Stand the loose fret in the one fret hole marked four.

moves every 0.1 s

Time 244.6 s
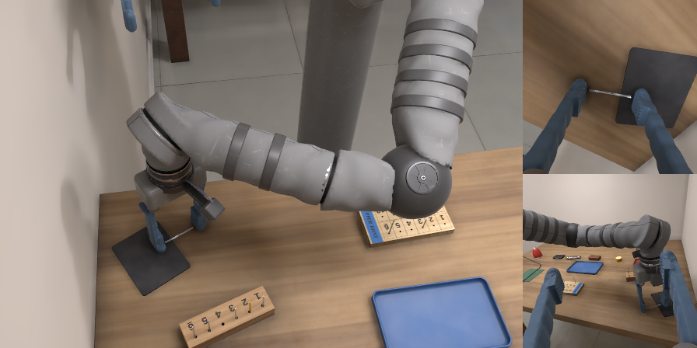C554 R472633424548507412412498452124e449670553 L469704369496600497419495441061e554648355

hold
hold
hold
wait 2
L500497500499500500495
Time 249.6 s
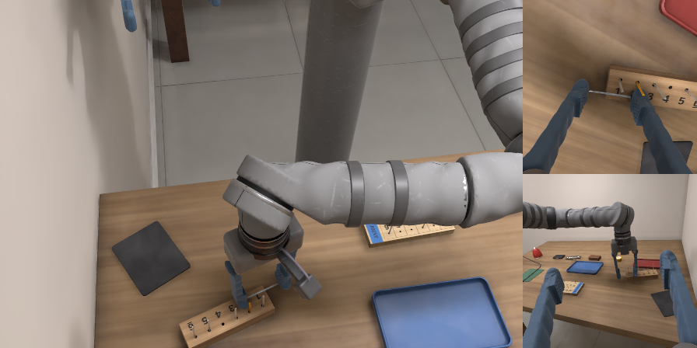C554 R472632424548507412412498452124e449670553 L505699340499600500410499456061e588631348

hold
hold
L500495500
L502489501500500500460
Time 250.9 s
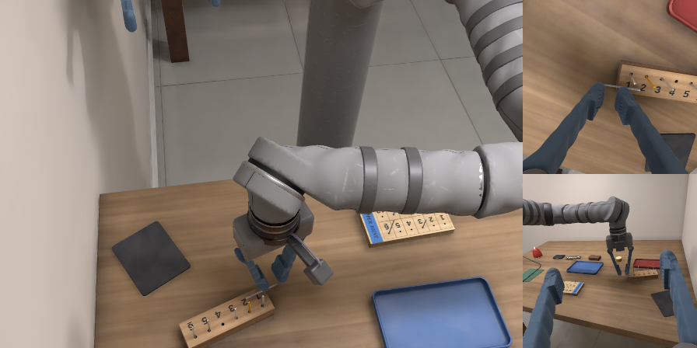C554 R472633424548507412412498452124e449670553 L508694343499600500410499455015e592627348

L500500500501493503500
L501501500503484507500
L503502501505470512500
L503503501506458517500
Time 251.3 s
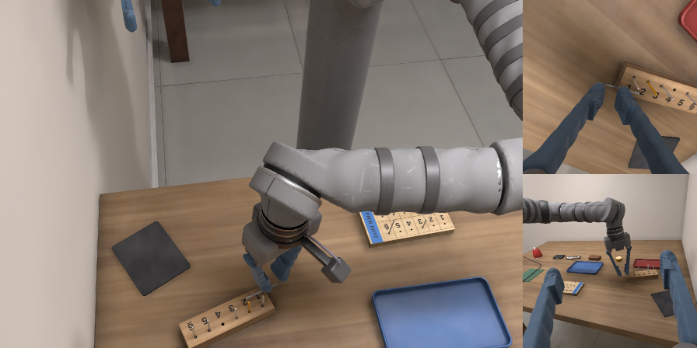C554 R472632424548507412412498452124e449670553 L508694343491600502423494437015e596624348

L503503501507451521500
L503503501507448523500
L503502501508447523500
L504502500508447523500
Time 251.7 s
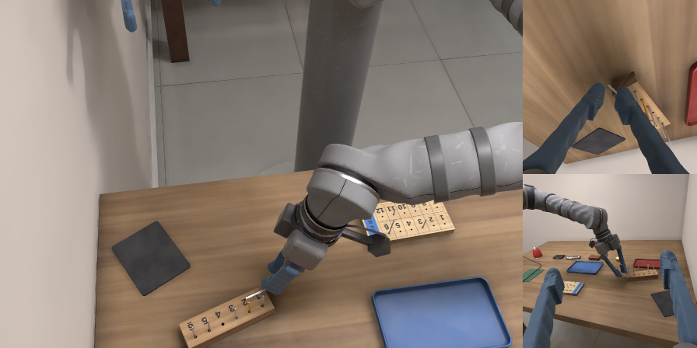C554 R472632424548507412412498452124e449670553 L509696343466594496476487404015e608606350

L504501500508451522500
L504502501507456520500
L503501503506462518500
L503501502505468514500
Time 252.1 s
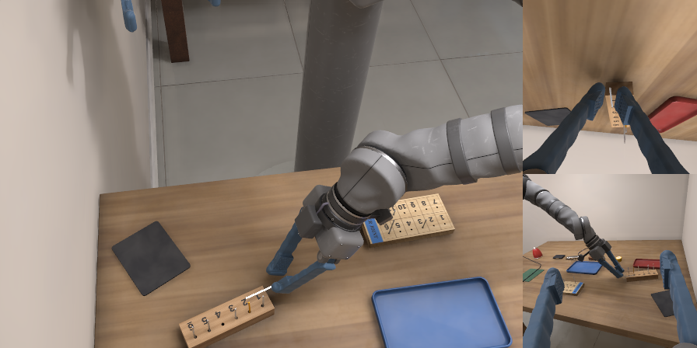C554 R472633424548507412412498452124e449670553 L511696343451585481529495404015e612595352

L502500501504477511500
L501500500502487506500
L500500500501494503500
hold
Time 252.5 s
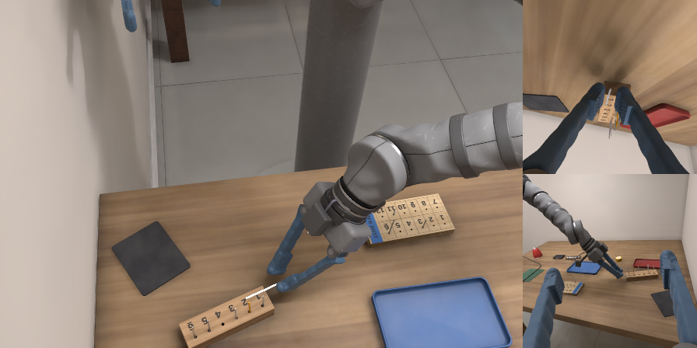C554 R472633424548507412412498452124e449670553 L511696343449582475544500410015e613595353

hold
hold
L499503499
L499507499
L498511498
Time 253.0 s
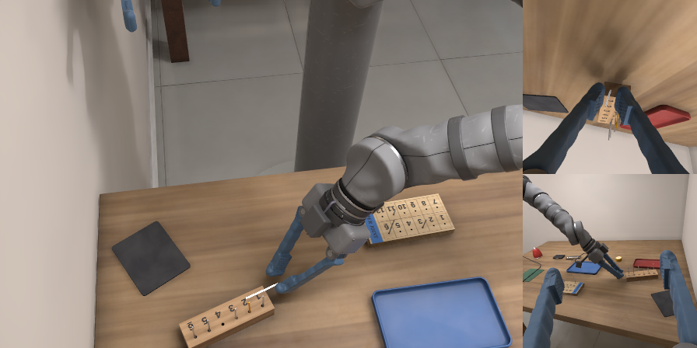C554 R472632424548507412412498452124e449670553 L511698343449582475545501411015e613596353

L498513498
L498512498499500500500
L499509499499500500485
hold
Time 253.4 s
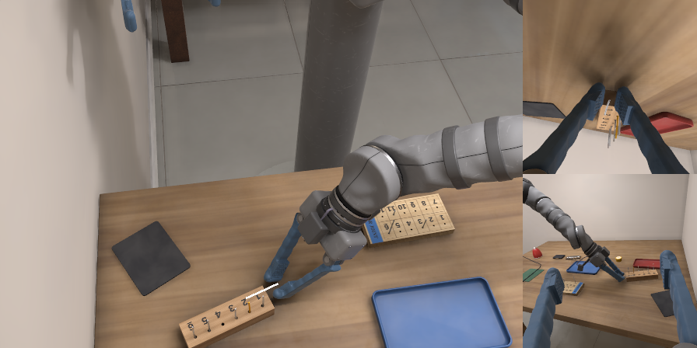C554 R472633424548507412412498452124e449670553 L510701343449582474545500410015e612600352

L500502500
hold
hold
hold
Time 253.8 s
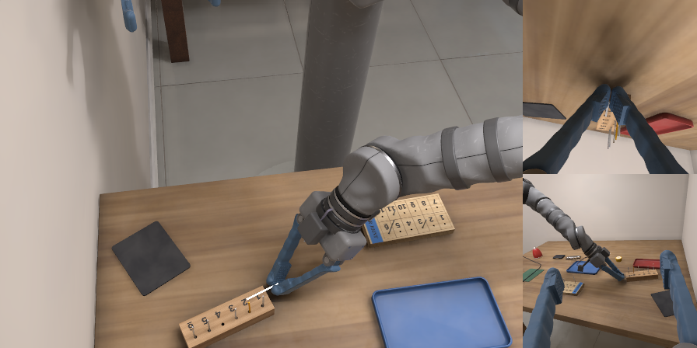C554 R472633424548507412412498452124e449670553 L510702343449582474545500410001e612600352

L500499500
L500496500
L500491500
L499483501
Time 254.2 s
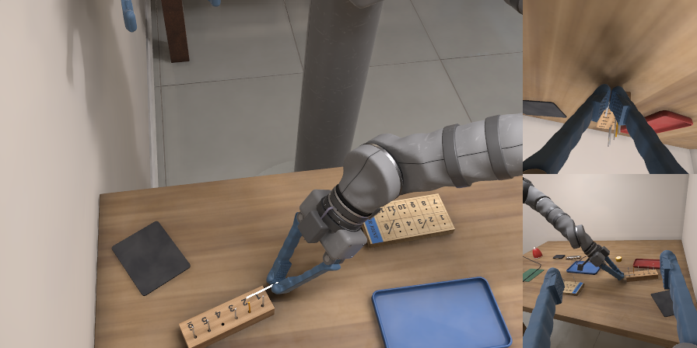C554 R472633424548507412412498452124e449670553 L510700343449582474545500411001e612599352

L498478503
L498482503
hold
hold
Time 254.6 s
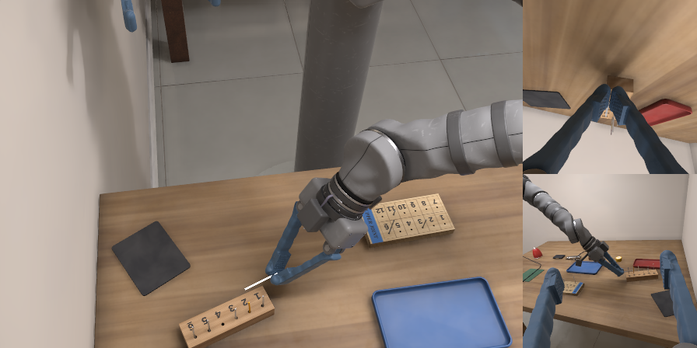C554 R472633424548507412412498452124e449670553 L510694344449582474545500410001e613595353

hold
L498498499495506497500
L495495498489514494500
L491490496479525489500
L487486495471534485500
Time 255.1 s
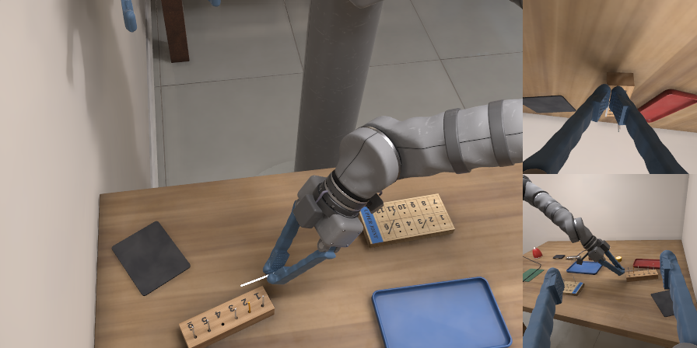C554 R472633424548507412412498452124e449670553 L508693343450582472532487406001e612597352

L485484494465539482500
L483483494463542481500
L483483493463543481500
L483483492463543481500
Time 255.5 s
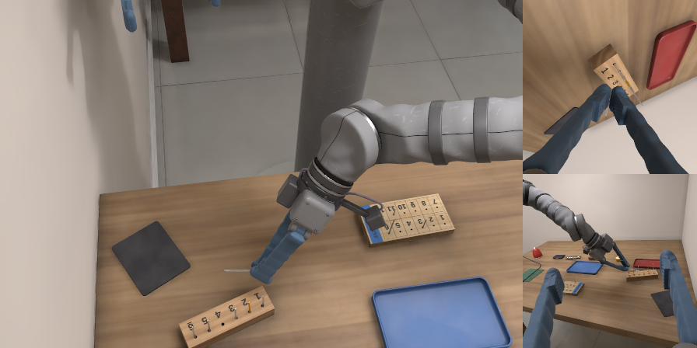C554 R472633424548507412412498452124e449670553 L503687341451579462480448417001e610603351

L483483493462543481500
L483484492462543481500
L483487491462544481500
L484491489462544480500
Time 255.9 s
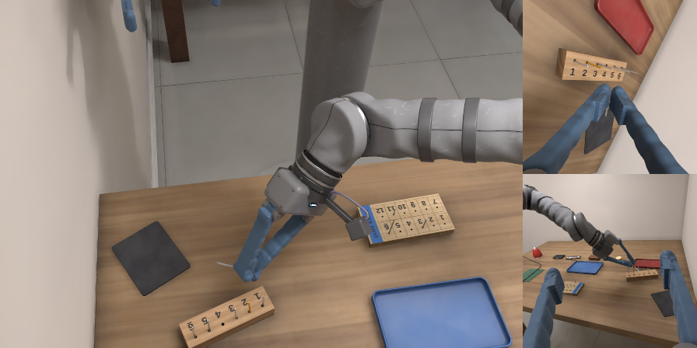C554 R472632424548507412412498452124e449670553 L498683339448573455439431460001e609607351

L485495488462544480500
L486497488462543481500
L486498488463543481500
L486498488463544481500
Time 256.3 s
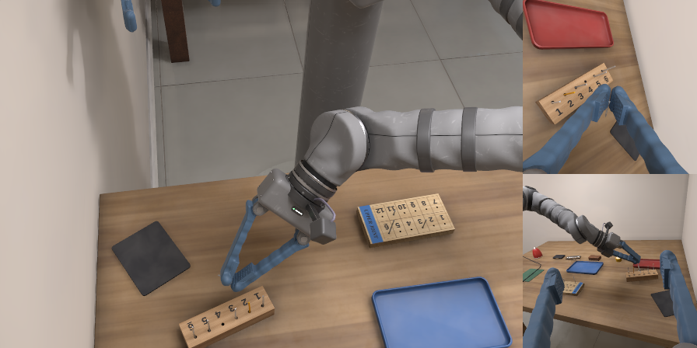C554 R472633424548507412412498452124e449670553 L492681334439564454421450535001e609608351

L486498488463544481500
L487499488465542482500
L491502487470535485500
L495506485478526489500
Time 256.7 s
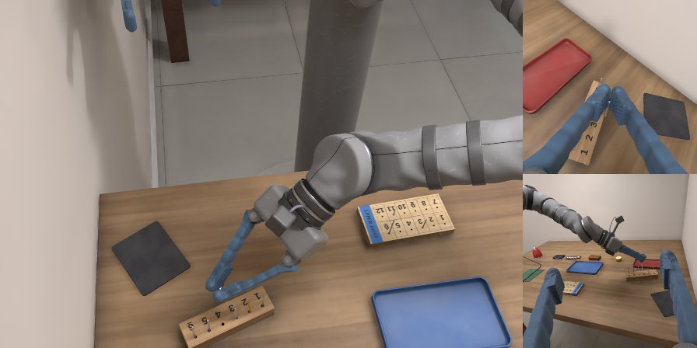C554 R472633424548507412412498452124e449670553 L488680330431560460444490582001e609607351

L500508486487515493500
L502508488
L502505493498502499500
L501503497
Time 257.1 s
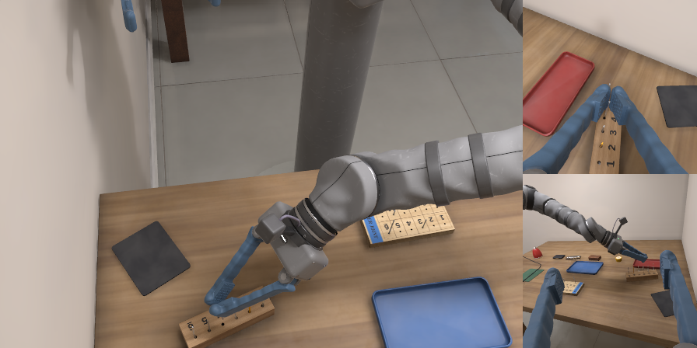C554 R472633424548507412412498452124e449670553 L488683326429560463456503590001e609607351

hold
hold
hold
L500501500
L500504500
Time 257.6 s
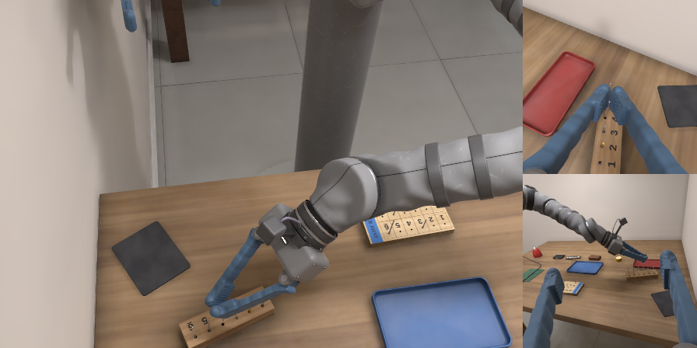C554 R472633424548507412412498452124e449670553 L488683326429560463456503590001e609607351

L500506500
L500507500
L500507500
L500507500
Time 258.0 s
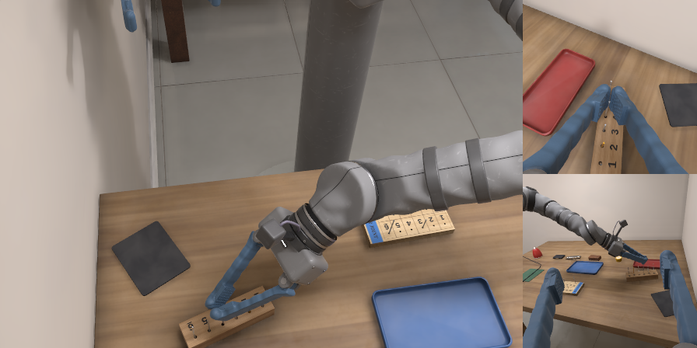C554 R472633424548507412412498452124e449670553 L488686326429560463456503590001e609609351

L499506500
L499504500
L499503500
L499503500
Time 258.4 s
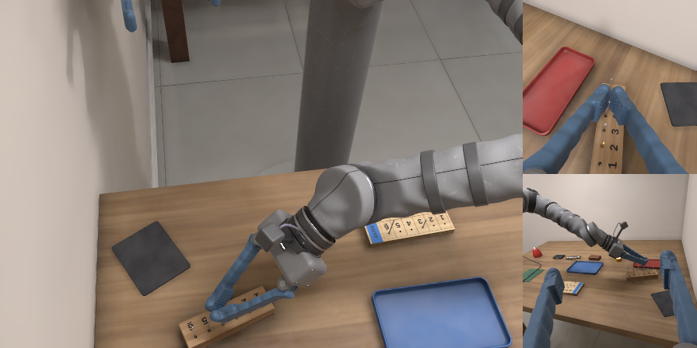C554 R472633424548507412412498452124e449670553 L487687326429560463455503589001e608610351

L499503500
L500504500
L501505500
L501506500
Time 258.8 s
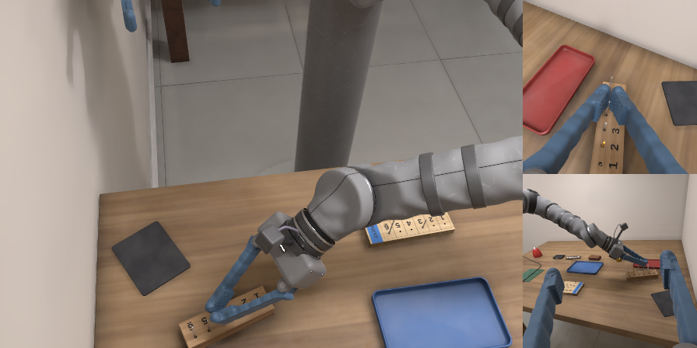C554 R472633424548507412412498452124e449670553 L487689326429560463456503590001e608611351

L500507500
L500507500
L500507500
L500507500
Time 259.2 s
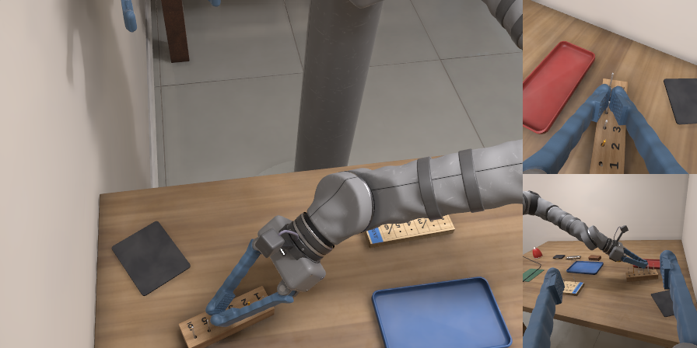C554 R472632424548507412412498452124e449670553 L487691326429560463456503590001e608613351

L500507500
L500499500
hold
hold
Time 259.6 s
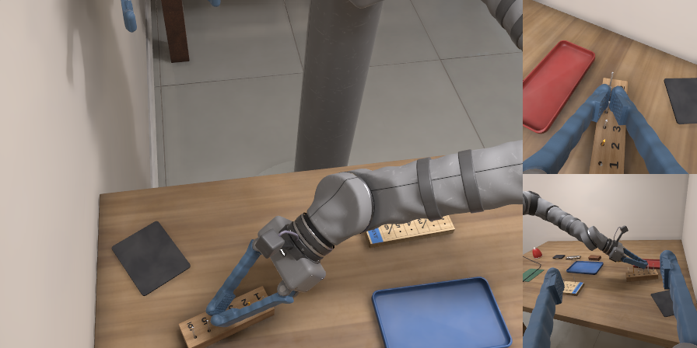C554 R472633424548507412412498452124e449670553 L488691326429560463455503589001e608613351

hold
hold
hold
L500500500500500500510
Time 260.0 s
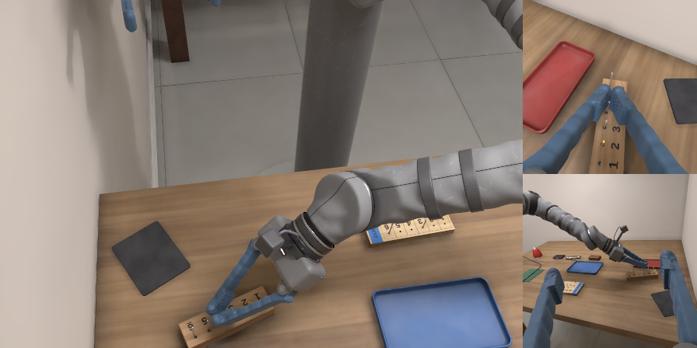C554 R472633424548507412412498452124e449670553 L487691326429560463456503590001e608613351

L500500500500500500507
hold
hold
L500498500
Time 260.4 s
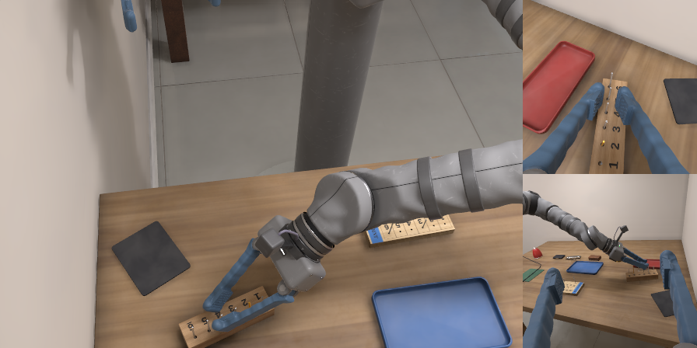C554 R472633424548507412412498452124e449670553 L487691326429560463456503590014e608613351

L500493500
L501485501500500500540
L504474502501500500540
L511464506501499499540
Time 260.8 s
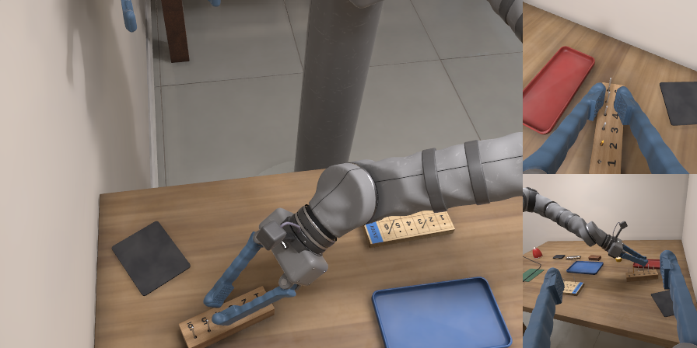C554 R472633424548507412412498452124e449670553 L488685326429560463455502589014e609609351

L522456511503499498540
L528456515504499497540
L528462515504499497525
L520474511503499498500
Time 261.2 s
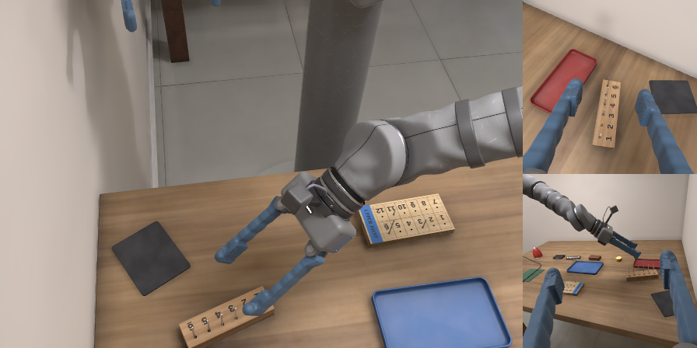C554 R472632424548507412412498452124e449670553 L497671331432563464454501589070e613589354

L511486506
hold
hold
hold
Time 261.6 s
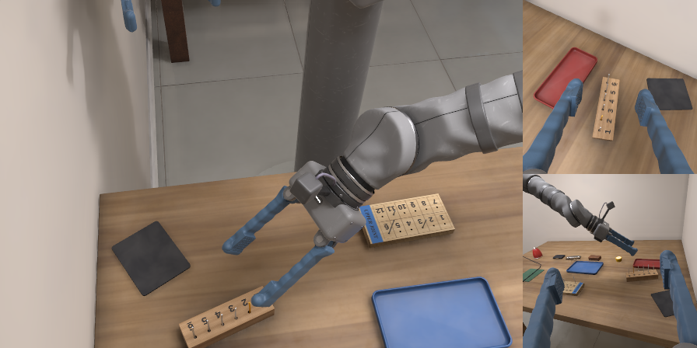C554 R472632424548507412412498452124e449670553 L499668332432564464454500589070e614583356

hold
hold
hold
hold
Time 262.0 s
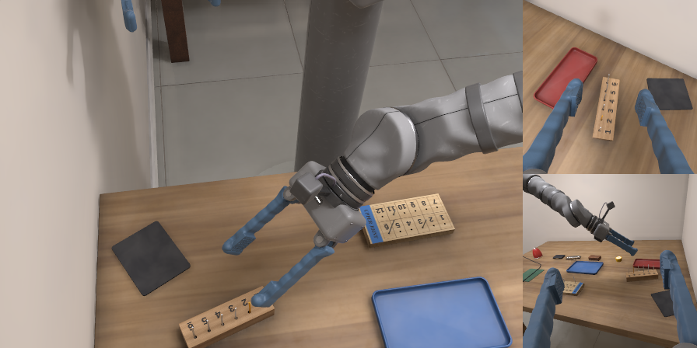C554 R472633424548507412412498452124e449670553 L499668331432564465454500589070e614583356

hold
hold
hold
hold
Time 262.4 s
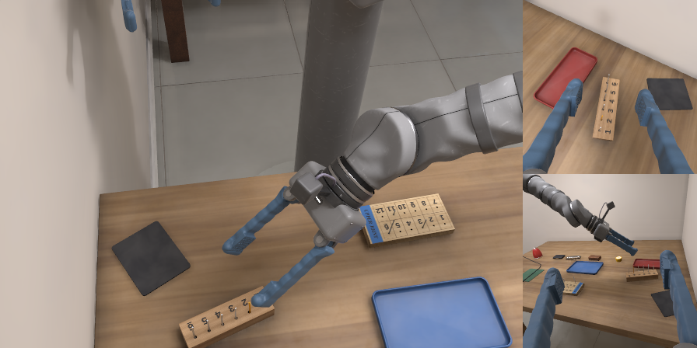C554 R472633424548507412412498452124e449670553 L499668331432564465454500589070e614583356

done
